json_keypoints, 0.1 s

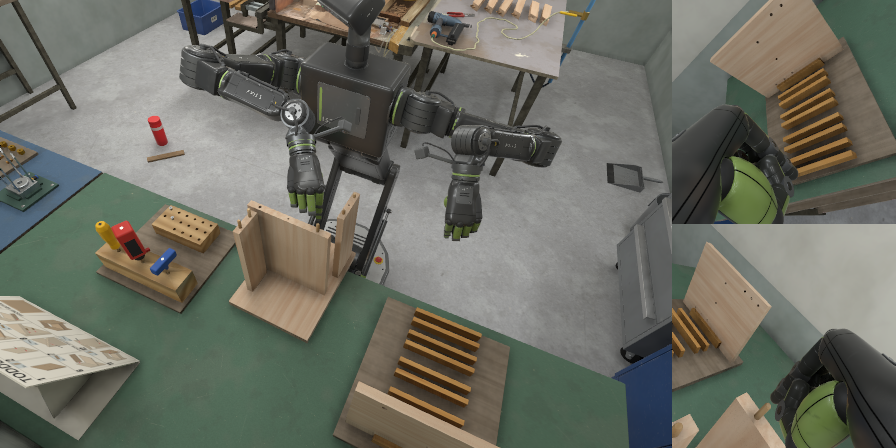R 491 117 1138, 24 25 -94, 81 49 34, 0, tips 21 44 81, 17 48 125, 6 44 74, -10 40 67, -22 39 60. L 362 402 1090, -3 10 -100, -96 -26 0, 0, tips 21 -44 81, 18 -47 124, 6 -43 74, -9 -40 66, -22 -39 60. Base. Camera 990 355 1778, -60 -23 -77, -42 91 6
{"right": {"points": [461.8, 86.9, 1250.6, 483.1, 112.3, 1134.9, 499.2, 122.0, 1141.7], "thumb": [20.8, 43.9, 80.5], "index": [17.1, 48.1, 124.6], "middle": [6.1, 43.8, 74.3], "ring": [-10.3, 40.2, 66.5], "little": [-22.3, 38.9, 59.7]}, "left": {"points": [365.1, 390.9, 1209.2, 352.2, 399.8, 1089.8, 371.5, 405.0, 1089.8], "thumb": [21.3, -43.7, 80.8], "index": [17.6, -47.5, 124.5], "middle": [6.0, -43.5, 74.3], "ring": [-9.5, -39.8, 66.2], "little": [-22.2, -39.0, 60.0]}, "base": [0.0, 0.0, 0.000]}

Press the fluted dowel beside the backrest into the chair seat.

{"right": {"points": [460.8, 86.8, 1251.1, 482.3, 112.2, 1135.3, 498.4, 121.9, 1142.2], "thumb": [21.5, 44.7, 81.0], "index": [16.6, 48.7, 125.1], "middle": [6.1, 43.9, 74.2], "ring": [-10.4, 40.2, 66.5], "little": [-21.9, 38.2, 60.3]}, "left": {"points": [364.5, 390.5, 1209.3, 351.6, 399.4, 1089.9, 370.9, 404.7, 1089.9], "thumb": [21.3, -43.6, 80.8], "index": [17.6, -47.5, 124.7], "middle": [6.7, -43.6, 74.4], "ring": [-9.4, -39.8, 66.2], "little": [-21.9, -39.1, 60.1]}, "base": [0.2, 0.2, 0.000]}
